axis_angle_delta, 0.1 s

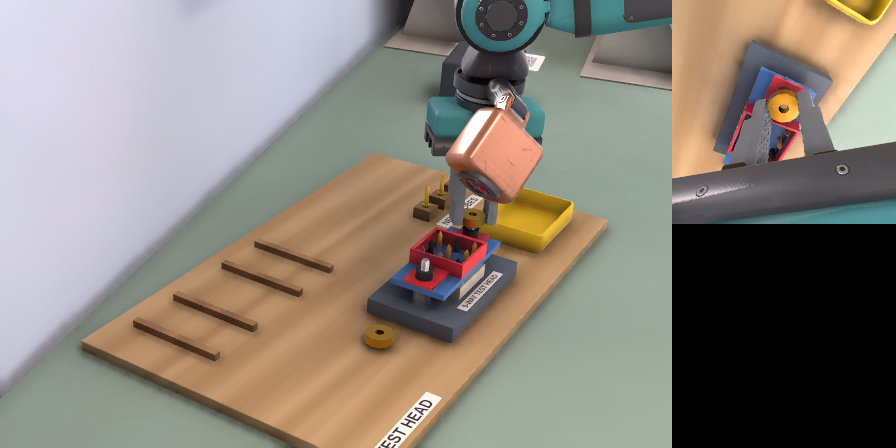R 578 265 89, 0 0 -100, -78 -63 0, 25. Camera 200 1178 575, 46 -76 -46, -84 -53 5

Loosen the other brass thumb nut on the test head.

position: 0.0 -0.1 0.0; rotation: 0.00 0.00 1.00 38.2; gripper: 0.0
